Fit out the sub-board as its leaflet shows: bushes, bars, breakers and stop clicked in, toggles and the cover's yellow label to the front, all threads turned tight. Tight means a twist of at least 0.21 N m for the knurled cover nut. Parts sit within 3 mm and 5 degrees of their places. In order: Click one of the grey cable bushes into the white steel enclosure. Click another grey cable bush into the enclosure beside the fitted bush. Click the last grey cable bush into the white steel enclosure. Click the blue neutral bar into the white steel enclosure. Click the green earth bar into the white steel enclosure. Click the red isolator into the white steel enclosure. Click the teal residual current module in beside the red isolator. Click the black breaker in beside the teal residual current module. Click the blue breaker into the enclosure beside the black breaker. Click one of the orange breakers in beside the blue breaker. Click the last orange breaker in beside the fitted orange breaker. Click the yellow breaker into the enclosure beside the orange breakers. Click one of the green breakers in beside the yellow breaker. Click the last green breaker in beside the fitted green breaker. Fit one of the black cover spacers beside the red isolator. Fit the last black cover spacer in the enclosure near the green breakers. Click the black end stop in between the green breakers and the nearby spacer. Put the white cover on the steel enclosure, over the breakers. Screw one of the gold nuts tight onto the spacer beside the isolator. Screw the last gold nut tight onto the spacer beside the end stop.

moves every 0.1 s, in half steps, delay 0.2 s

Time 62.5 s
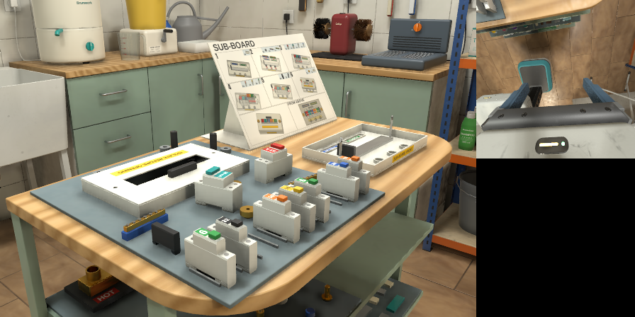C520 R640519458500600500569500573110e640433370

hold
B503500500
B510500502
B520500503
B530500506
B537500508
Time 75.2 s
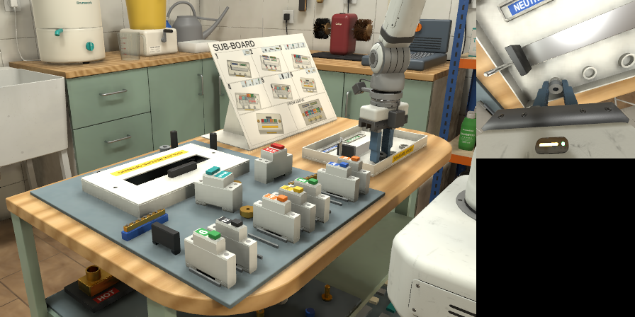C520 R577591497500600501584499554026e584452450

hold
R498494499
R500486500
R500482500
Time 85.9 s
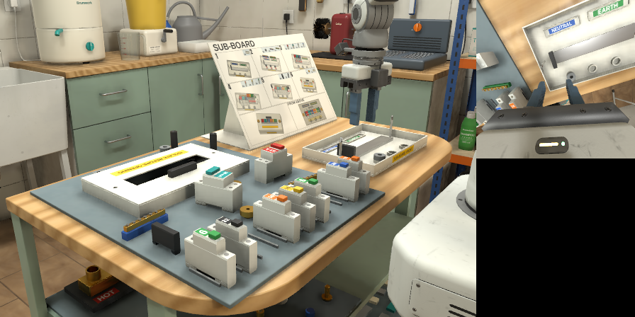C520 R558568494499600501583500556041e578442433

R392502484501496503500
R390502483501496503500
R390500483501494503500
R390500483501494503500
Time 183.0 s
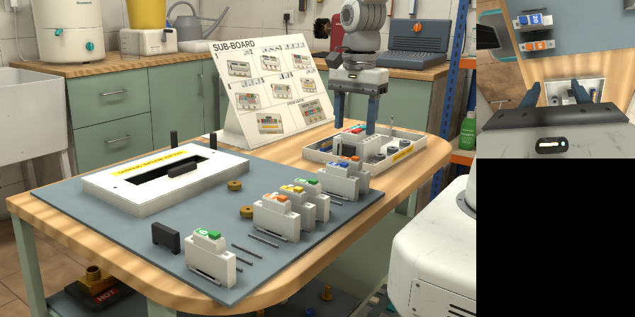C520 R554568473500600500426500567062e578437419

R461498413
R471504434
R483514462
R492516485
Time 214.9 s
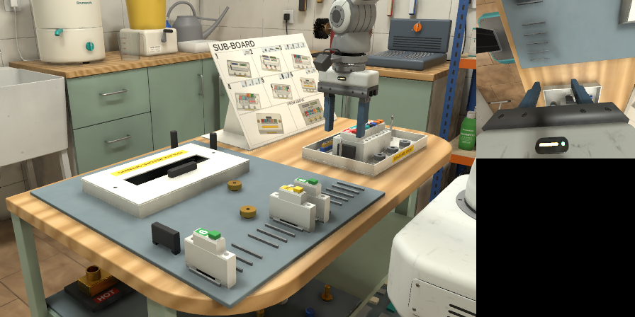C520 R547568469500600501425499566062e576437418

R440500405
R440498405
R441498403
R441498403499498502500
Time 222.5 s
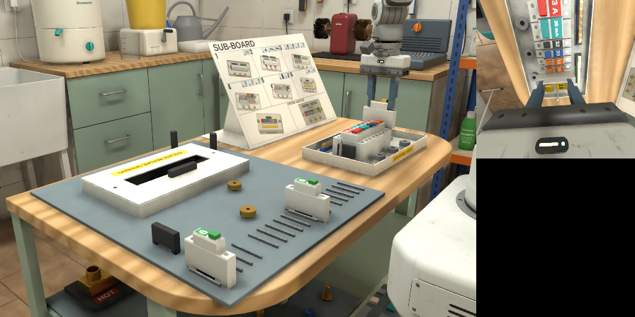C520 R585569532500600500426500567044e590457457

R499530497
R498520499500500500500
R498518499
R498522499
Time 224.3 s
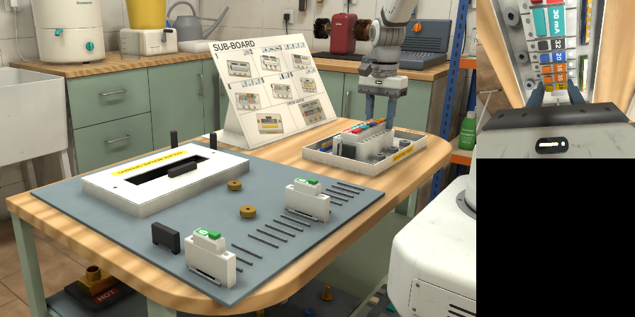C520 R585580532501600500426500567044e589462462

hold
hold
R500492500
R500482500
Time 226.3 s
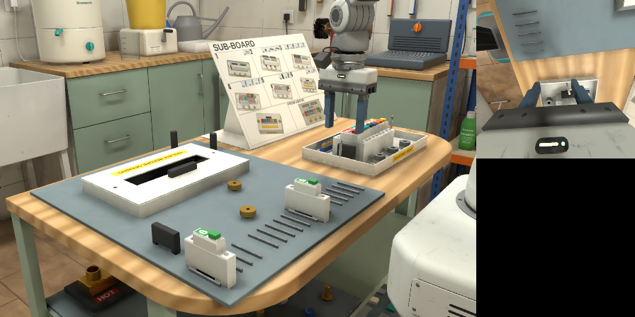C520 R548569476500600500426500567062e575438423

R439498411500500500500
R438500410
R438500410
R438500410
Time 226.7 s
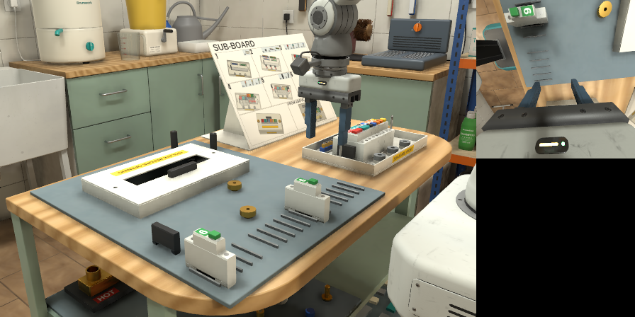C520 R535568457501600501426500568062e571436413

R438498410
R437498412
R437498412
R438500410
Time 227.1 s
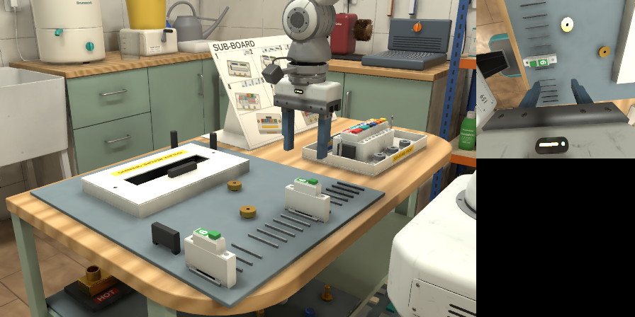C520 R523568437501600501426500568062e567436406

R438500410
R438500410
R438500410
R436498410
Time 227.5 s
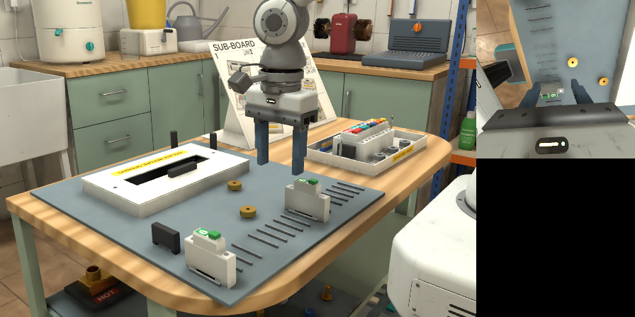C520 R510568418501600500426500568062e562436399

R435498411
R435500411
R438500413499500502500
R444500420
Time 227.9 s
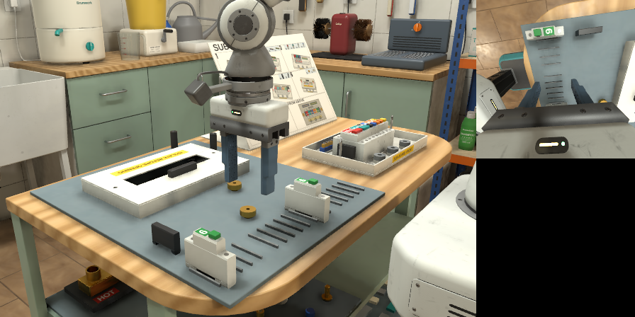C520 R497568399501600500426500568062e554439392

R458506441
R474514467
R488516487
R496508496
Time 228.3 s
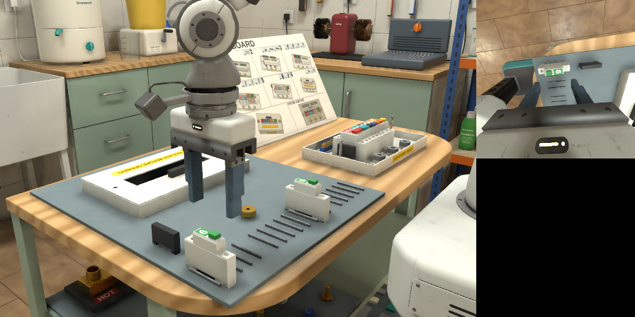C520 R488568385500600500426500568062e549441388

hold
hold
hold
hold
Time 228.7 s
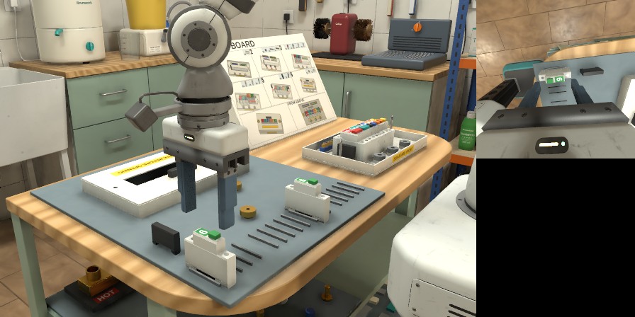C520 R486571383500600500426500568062e547442387

R504510502500498500500
R505522503500496500500
R505534503
R504540502500498500500
R502536501
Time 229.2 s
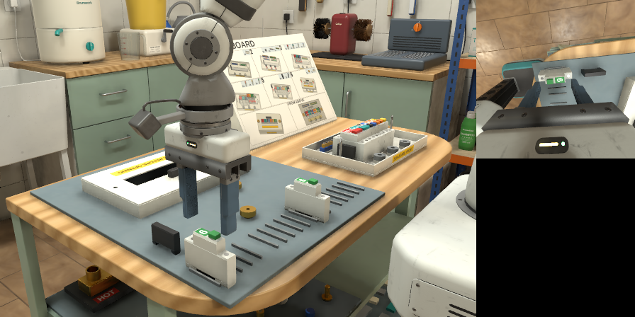C520 R487574384500600500425500566062e545443387

R500524500
R501512498
hold
hold
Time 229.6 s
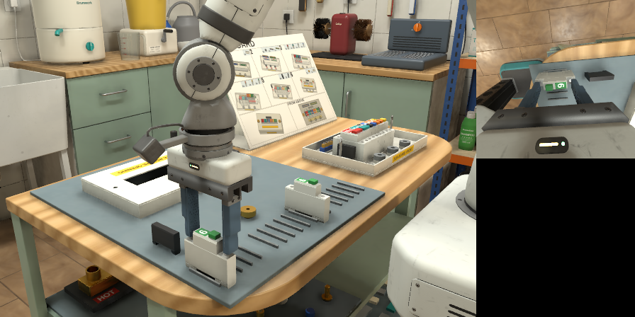C520 R487581384500600500425500566062e540446387

hold
R500498500500500500460
R500498500500500500460
R500500500500500500460
R500500500500500500460
R500500500500500500460
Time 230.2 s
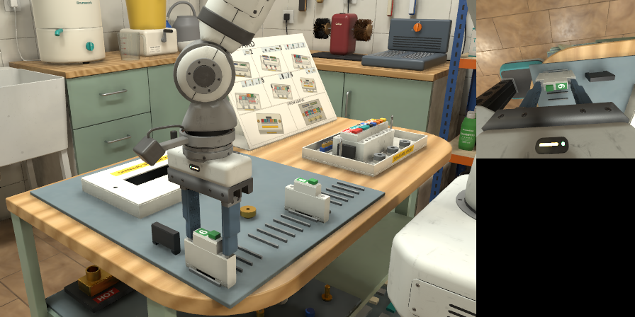C520 R487580384500600500425500566055e540446387

R500500500500500500490
R500492500500500500490
R500480500500500500490
R500458500
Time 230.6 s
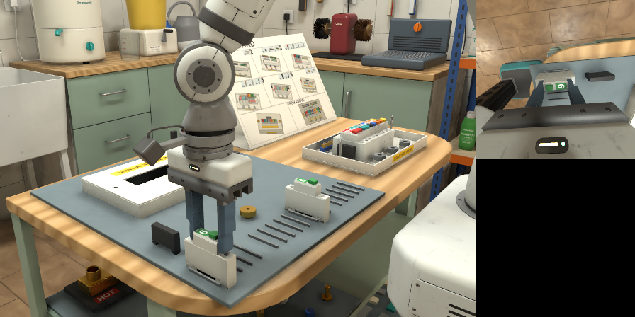C520 R487580384500600500425500566044e540446387

R500434500
R504418506
R512412517
R526426538
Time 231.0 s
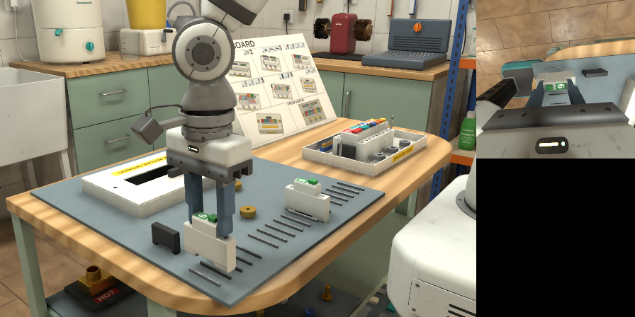C520 R487570384500600500425500566044e550441387

R544454564
R556478584
R560492590
R563498592
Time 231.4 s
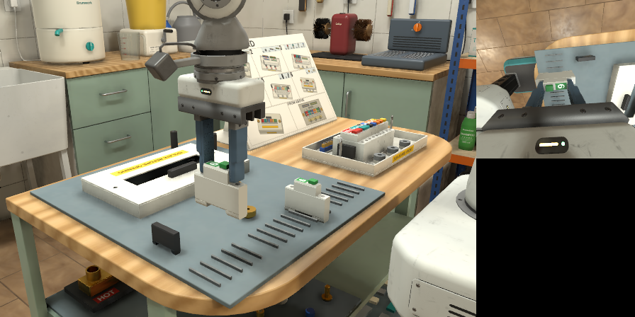C520 R494557394500600499425500566044e563435392

R563500592
R564500595
R562500594
R563500592
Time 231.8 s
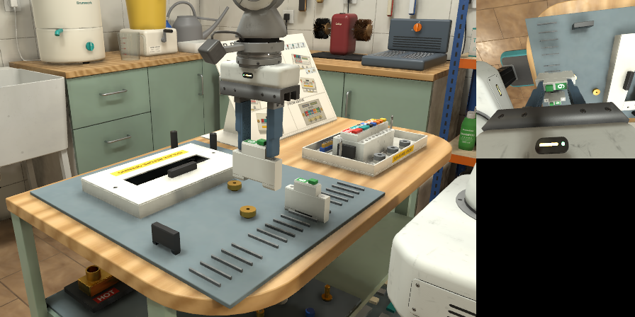C520 R505556411500600499425500566044e570434395

R562500594503502499500
R564500595
R564500595
R565500593
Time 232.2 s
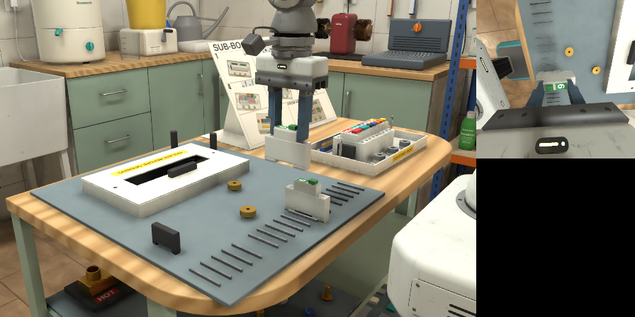C520 R520556434499600500425500566044e577433400

R562500594
R562500594
R564502595
R564500595
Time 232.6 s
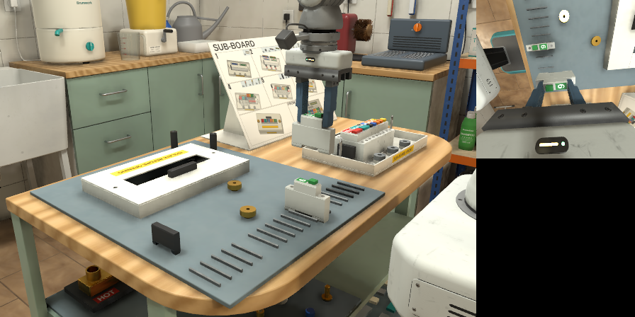C520 R534556453499600500425500566044e579433406

R564500595
R562500594
R562502594
R564502595500500500500
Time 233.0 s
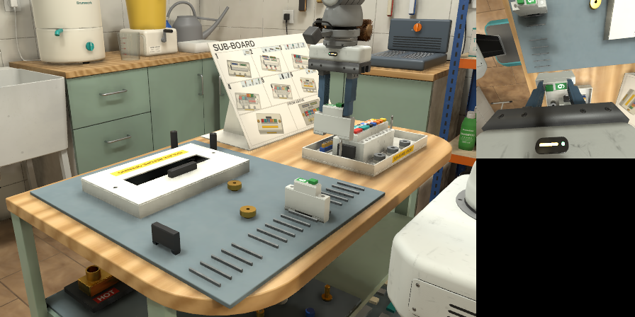C520 R545556471499600500425499566044e580434413

R564502595
R564500595
R562500594
R564502595501502498500
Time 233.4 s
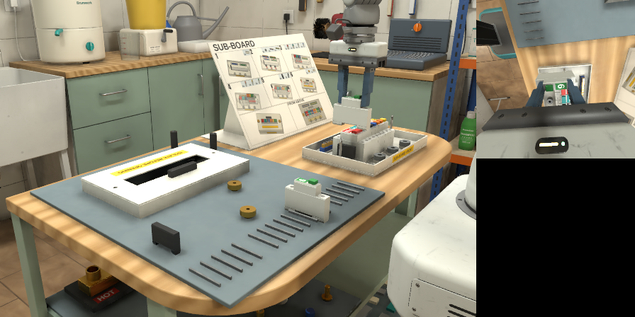C520 R560556493499600500425500566044e583439428

R564502595
R562502594
R563502592
R561502589
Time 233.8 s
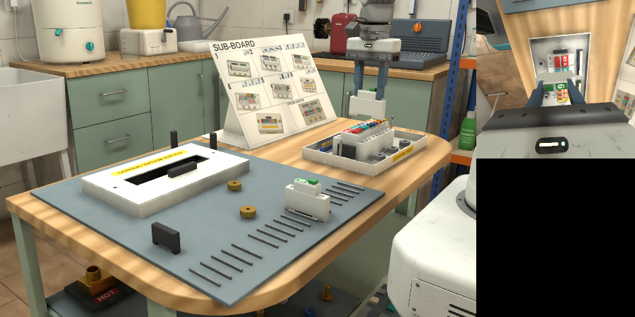C520 R572556511500600500426500567044e585444438

R557502582
R543508562
R523518534
R507518513
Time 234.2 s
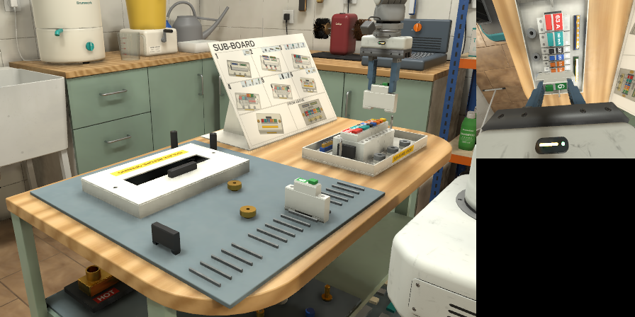C520 R586557532500600500426500567044e591453453

hold
hold
R500500500
hold
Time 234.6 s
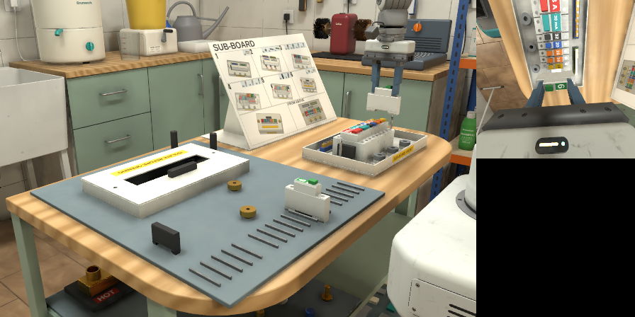C520 R588559535500600500426500567044e591455455

hold
hold
hold
R502506501
R501518503500502500500
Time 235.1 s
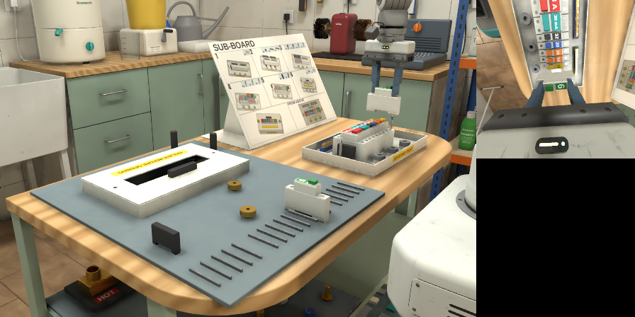C520 R588560535500600500426500567044e591455455

R501534503
R500546500
R500554500
R500554500
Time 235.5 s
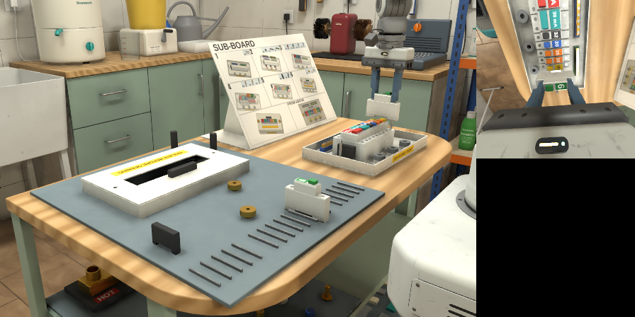C520 R588565535500600500426500568044e591457457

R500548500
R501540498
R501530498
R500520500
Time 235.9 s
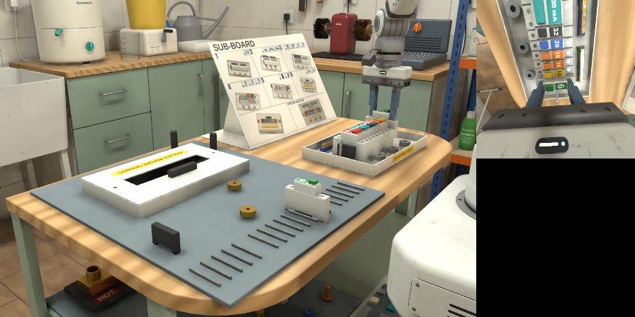C520 R588576535500600500426500568044e591461461

R500516500
R500522500
R500526500
R500526500
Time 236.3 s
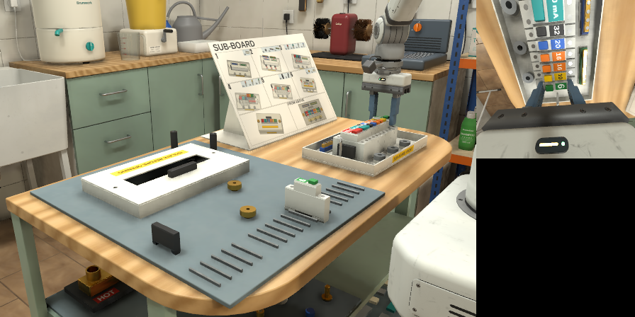C520 R588580535500600500426500568044e591464464

R500524500
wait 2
R500518500
R500510500
R500502500
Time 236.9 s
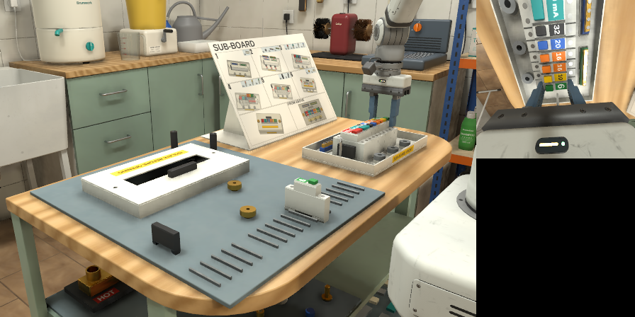C520 R588580535500600500426500568044e591464464

R500496500
R500494500
hold
hold
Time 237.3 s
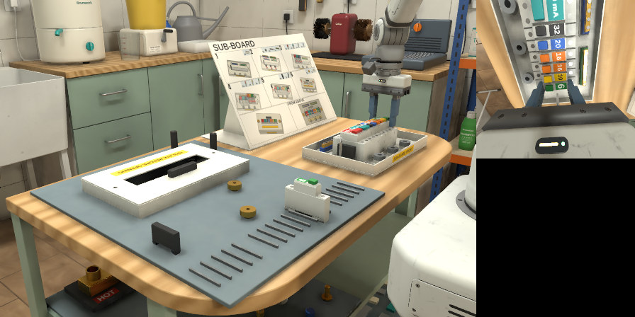C520 R588580535500600500426500568044e591463463

R500496500500500500518
hold
hold
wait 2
R500500500
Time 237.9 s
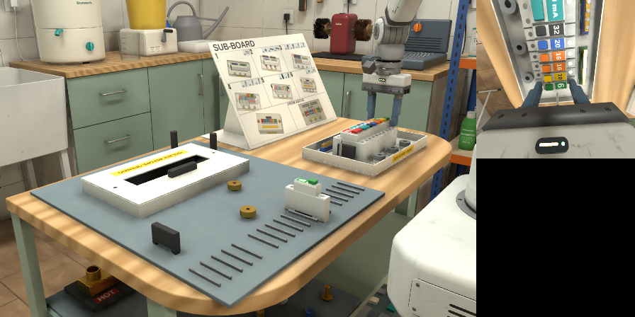C520 R588579535500600500426500568062e591463463

R500494500
R498482499
R493464487
R483446471
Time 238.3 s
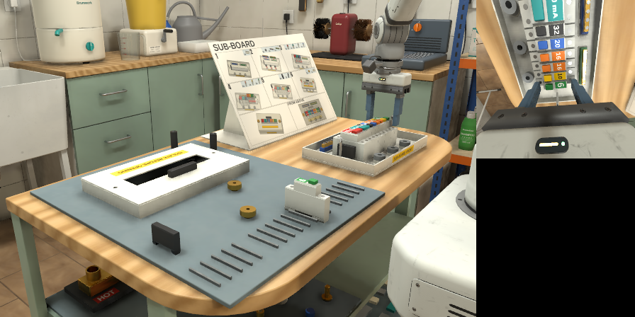C520 R588578535500600500426500568062e591462463

R470448449
R456470427
R447490410
R444498407
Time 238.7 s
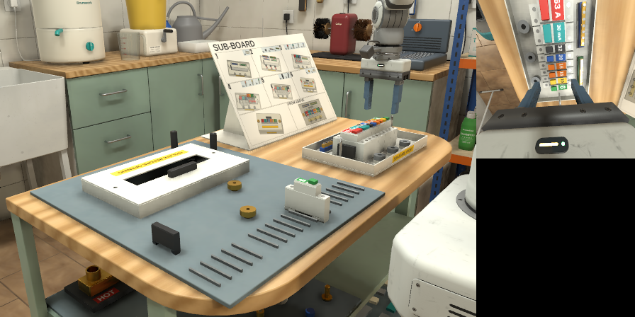C520 R583569527500600501426500568062e590456455

R445498405
R445498405
R444498407499498502500
R444500407
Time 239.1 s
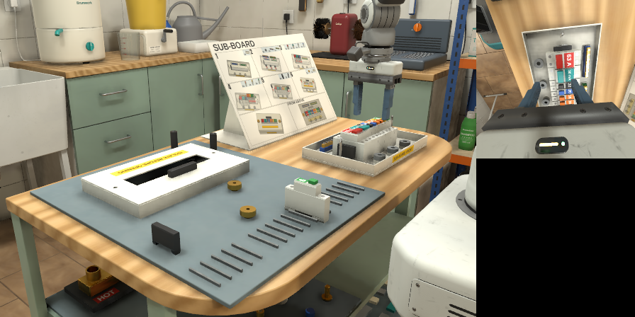C520 R570568505500600501426500568062e583445440

R444500407
R443498404
R443498404498500499500
R444498407
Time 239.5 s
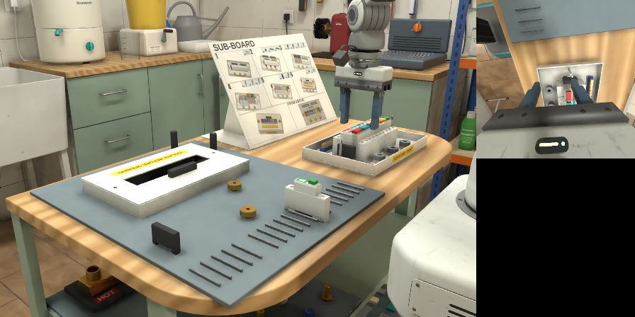C520 R558568484500600501426499567062e579439428

R444498407
R444498407499498502500
R442500406
R442500406
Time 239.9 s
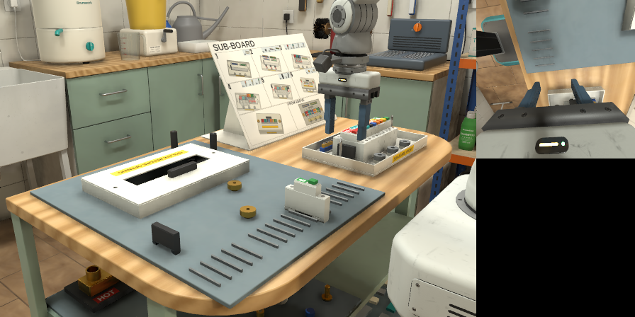C520 R547568464500600501426500567062e577436416

R442498406
R442498406
R445500410
R449500418
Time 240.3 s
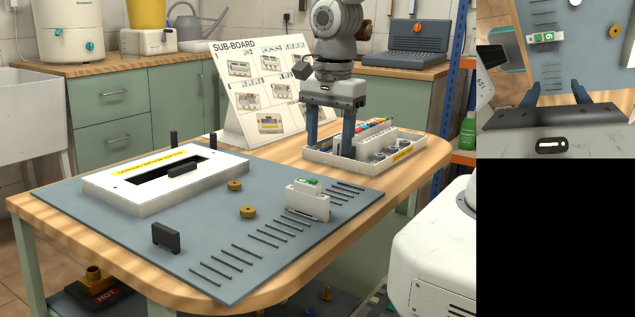C520 R535568443500600501425500567062e574434407

R460504437
R476512463
R489516486
R496510496498498499500
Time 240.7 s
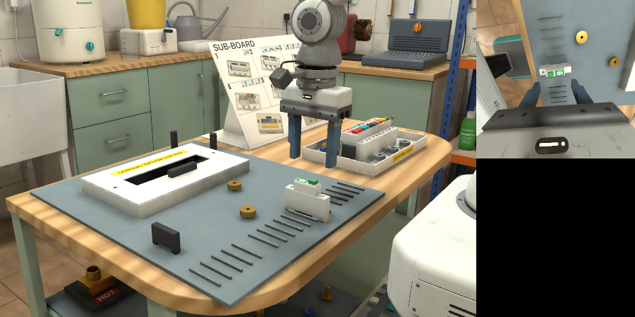C520 R527569430500600501425500566062e572434403

R498502499
hold
hold
hold
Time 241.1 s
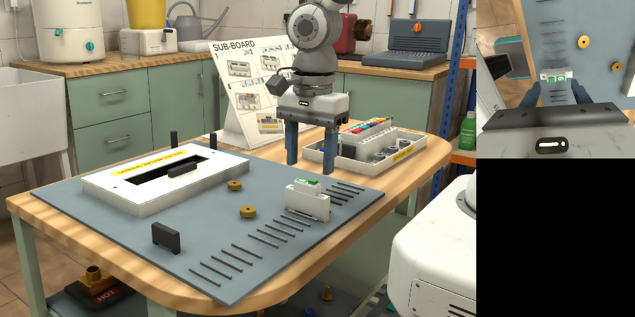C520 R526571429500600500425500566062e570435403

R499510502
R500522504
R500534504
R501540503
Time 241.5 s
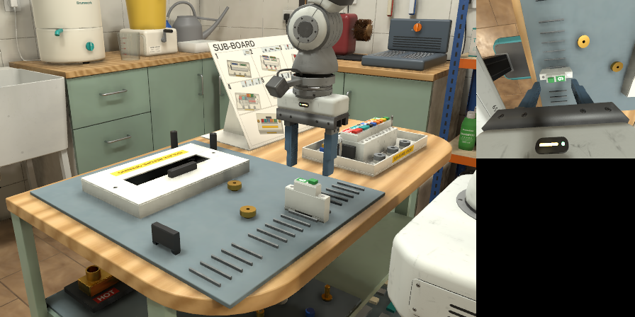C520 R526572429500600500425500566062e569435404

R500536500502500501500
R500524500
R501512498
hold
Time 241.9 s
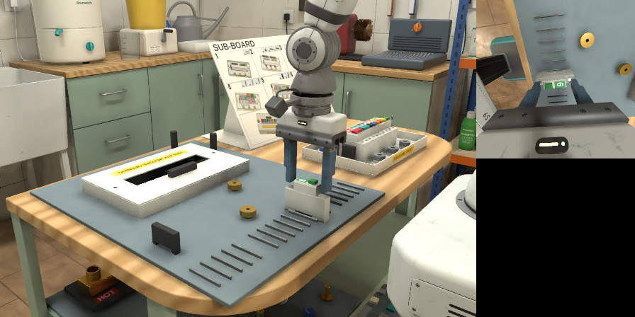C520 R526580430500600500425500566062e561438409

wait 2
R500498500500500500460
R500500500500500500460
R500500500500500500460
R500500500500500500460
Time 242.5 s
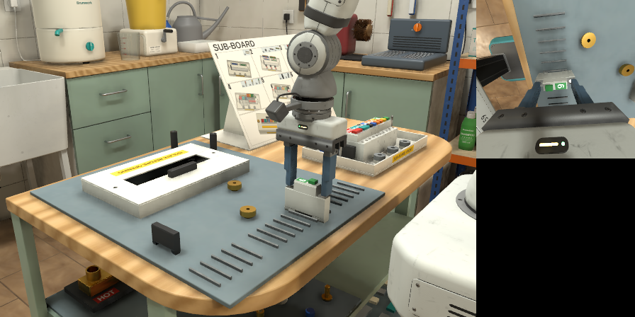C520 R526580430500600501425500566060e560438409

R500498500500500500460
R500500500500500500490
R500494500500500500490
R502482501500500500490
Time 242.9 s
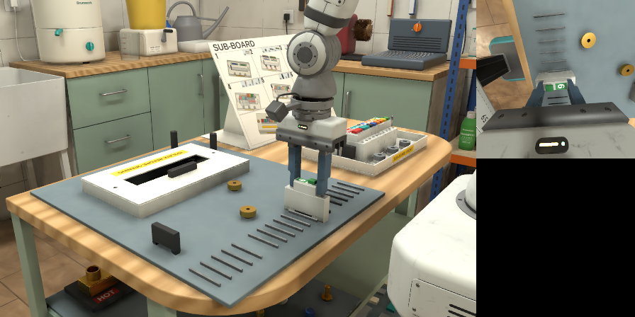C520 R526581430500600500425500566044e560438409

R502460501
R500436500
R503420504
R507416513
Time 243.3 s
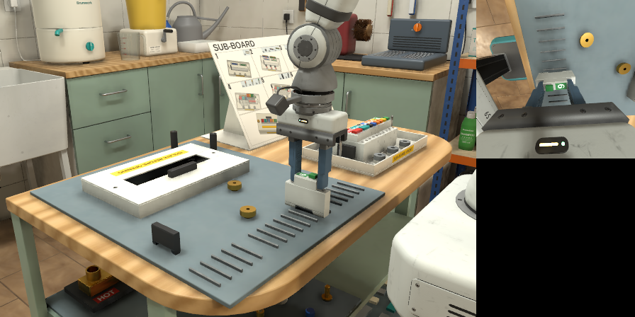C520 R526577430500600500425500566044e564437407

R518426531
R534448557
R547472580
R553490590
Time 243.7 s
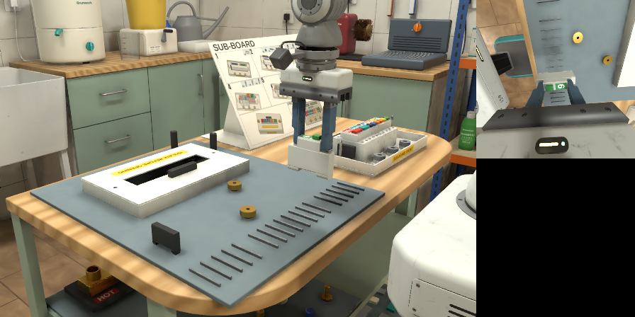C520 R528560433500600500425499566044e579432399

R555498590
R557500591
R559502592
R556502593
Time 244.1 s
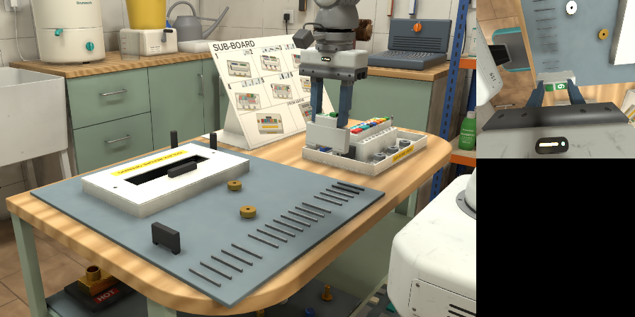C520 R539556451499600500425500566044e582432402

R556502593500502500500
R556502593
R556502593
R556502593
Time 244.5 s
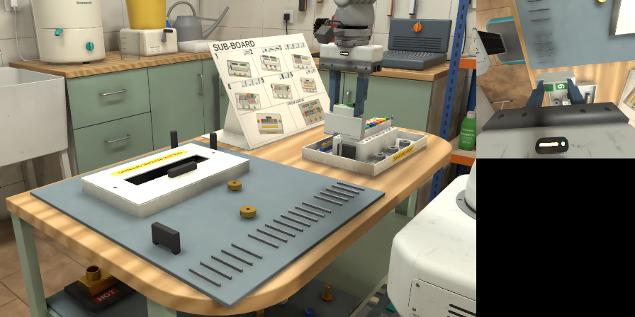C520 R551556471499600500425500566044e582434411

R557502591
R559502592
R556502593
R556502593
